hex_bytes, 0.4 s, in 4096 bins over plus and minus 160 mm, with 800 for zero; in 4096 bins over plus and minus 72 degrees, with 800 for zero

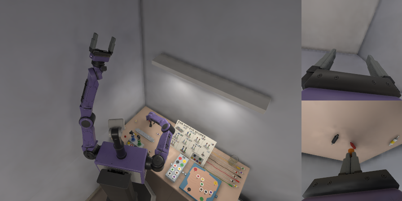R -18 1515 1149, -8 85 52, -99 1 -17, 6. L -238 417 832, 38 -87 30, 66 48 57, 94. Base. Camera 1577, -1 73 68, 100 1 0

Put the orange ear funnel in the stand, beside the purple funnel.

94A91B6F27E07FF7D7EE2800800800800800800000800800800
